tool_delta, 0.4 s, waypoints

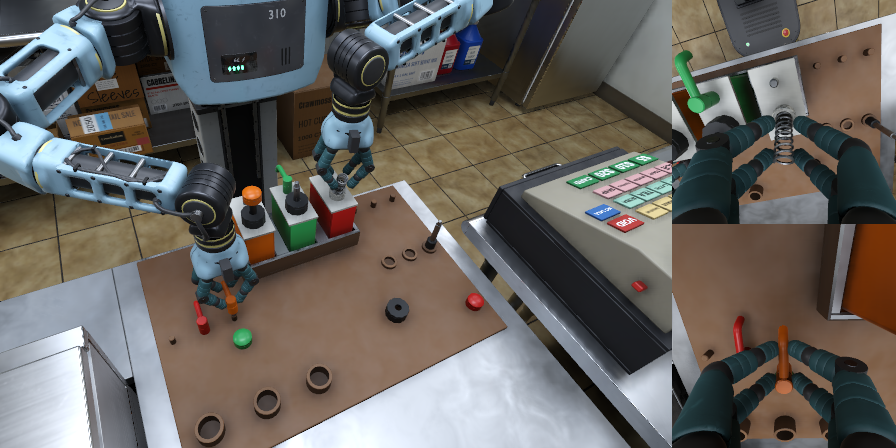R -129 631 383, 3 100 -6, 89 0 45, 5, tips 18 -11 130, 19 10 129, -19 14 130, -19 -14 130. L 56 509 564, -1 100 0, 98 1 21, 16, tips 18 16 131, 19 -16 131, -19 -16 131, -19 16 131. Base. Camera 703, 7 75 66, 100 -9 0

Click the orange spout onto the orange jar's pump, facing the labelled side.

R500500500500500500495t500506498i501492496m501485493r501515493 L506500500500500500501t500500500i500500500m500500500r500500500 B500500500
